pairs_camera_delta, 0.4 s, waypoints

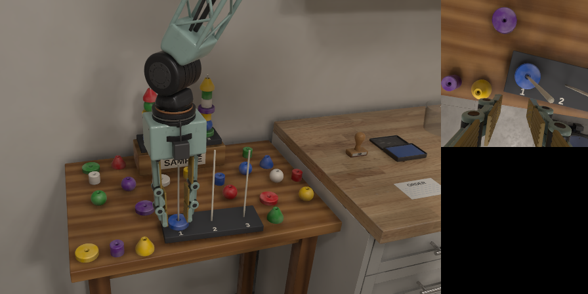R -103 150 1024, -3 89 46, 94 -13 32, 44. Base. Camera 720, 5 -88 -47

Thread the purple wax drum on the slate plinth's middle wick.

position x=-50 y=-5 z=-37 rotation rx=-5.2 ry=-12.5 rz=-12.1 | base forward=+0 left=+0 turn_left=+0.0
